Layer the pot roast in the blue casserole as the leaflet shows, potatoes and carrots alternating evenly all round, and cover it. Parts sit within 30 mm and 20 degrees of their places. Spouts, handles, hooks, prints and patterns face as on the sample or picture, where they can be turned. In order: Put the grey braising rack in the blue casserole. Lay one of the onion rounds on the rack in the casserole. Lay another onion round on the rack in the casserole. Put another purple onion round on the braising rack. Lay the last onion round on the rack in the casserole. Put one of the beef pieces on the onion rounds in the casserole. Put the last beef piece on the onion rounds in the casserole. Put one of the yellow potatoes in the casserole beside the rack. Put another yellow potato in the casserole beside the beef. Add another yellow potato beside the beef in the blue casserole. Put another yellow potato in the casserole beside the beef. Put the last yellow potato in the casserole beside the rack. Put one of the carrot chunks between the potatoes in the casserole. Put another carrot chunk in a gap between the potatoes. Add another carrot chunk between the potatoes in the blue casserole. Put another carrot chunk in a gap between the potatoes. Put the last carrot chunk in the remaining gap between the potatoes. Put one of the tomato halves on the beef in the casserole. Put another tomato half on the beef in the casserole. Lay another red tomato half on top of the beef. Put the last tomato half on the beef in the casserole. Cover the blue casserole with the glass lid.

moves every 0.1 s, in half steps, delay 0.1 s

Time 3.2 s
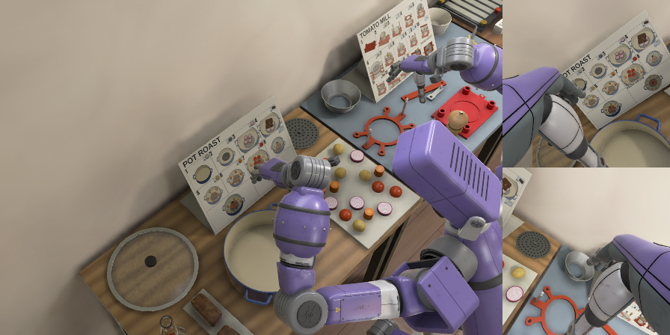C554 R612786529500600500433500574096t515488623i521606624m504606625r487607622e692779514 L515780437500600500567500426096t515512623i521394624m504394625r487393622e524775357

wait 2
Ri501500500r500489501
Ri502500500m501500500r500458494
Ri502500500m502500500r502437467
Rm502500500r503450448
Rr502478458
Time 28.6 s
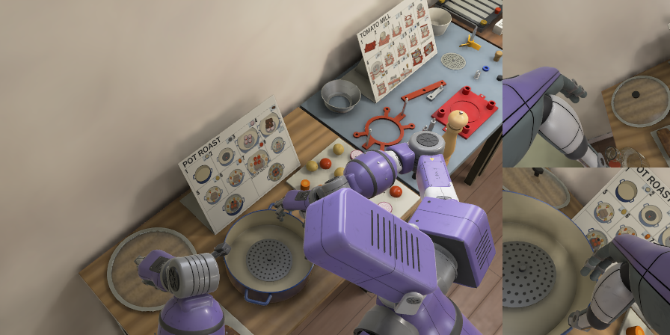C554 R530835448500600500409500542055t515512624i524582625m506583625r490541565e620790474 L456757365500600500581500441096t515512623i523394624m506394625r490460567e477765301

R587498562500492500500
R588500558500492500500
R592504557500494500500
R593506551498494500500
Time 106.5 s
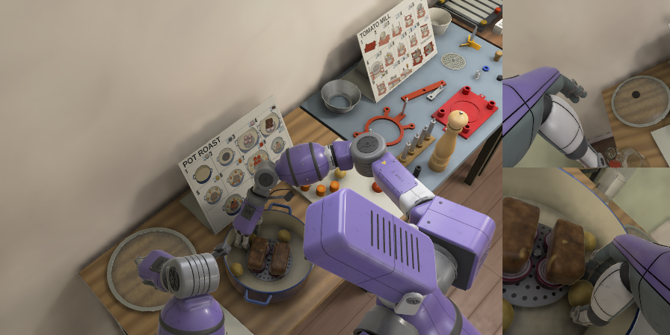C554 R496857444500600500442500419037t515519625i524572626m507571626r490543556e578787469 L456757365500600500581500441096t515512623i523394624m506394625r490460567e477765302

Rt500497500i500504500m500504500
Rt500498500i500504500m500504500r500499502
Rt500499500r500499505
Rr500497506
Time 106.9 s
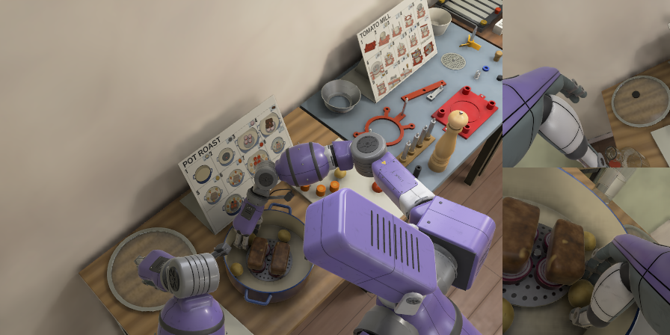C554 R496857444500600500442500419044t515517625i524576626m507576626r490542557e578787469 L456757365500600500581500441096t515512623i523394624m506394625r490460567e477765302

R500498500r500498506
R500482498500498500500r500499505
R505462497r500500504
R518438500500492500500
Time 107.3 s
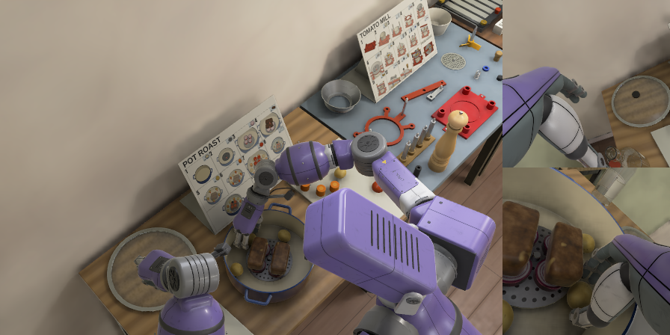C554 R497854444500600500442500418045t515516624i524577626m507577626r490540564e578786469 L456757365500600500581500441096t515512623i523394624m506394625r490460567e477765302

R534424503500486500500
R554430508500476500500e541466517
R572444509498468500500e543470518
R577462511498462500500
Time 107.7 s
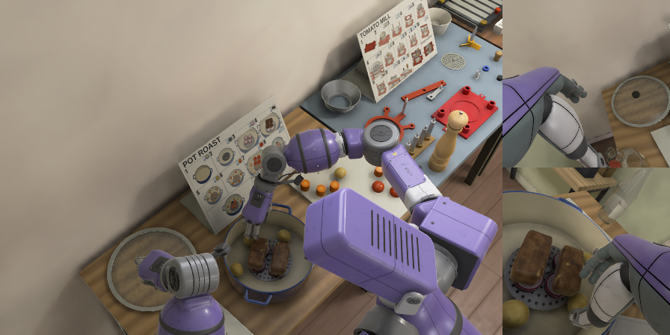C554 R503841444499600500451500413045t515516624i524577626m507577626r490540566e584780472 L456757365500600500581500441096t515512623i523394624m506394625r490460567e477765301

R574482508500462498500
R568490509500462498500
R568496509500462498500
R566498508500462500500
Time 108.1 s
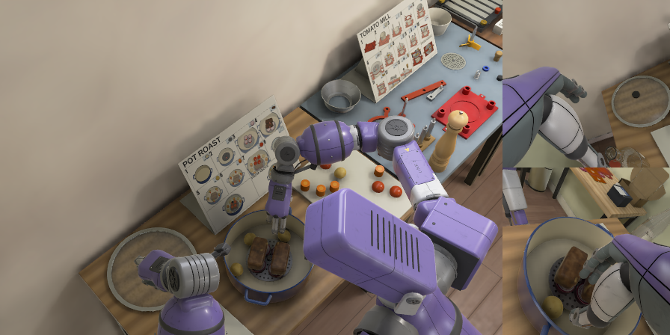C554 R521835447499600500480500402045t515516624i524577626m507577626r490540566e594777475 L456757365500600500581500441096t515512623i523394624m506394625r490460567e477765302

R564500508498462500500
R564502508498462498500e524494503
R562502507500462498500
R560500507500462498500
